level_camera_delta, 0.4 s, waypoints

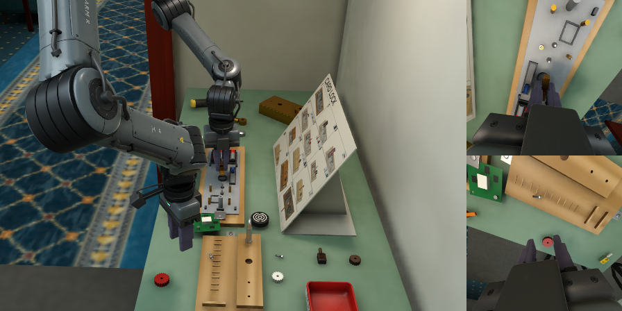R -100 744 810, 0 100 0, 55 0 -84, 36. L -17 785 1161, 0 100 0, -99 0 -12, 12. Base. Camera 849, 1 54 84, 100 -2 0

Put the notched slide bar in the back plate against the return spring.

R489518412500536500500 L533511496500517500497 B500500500
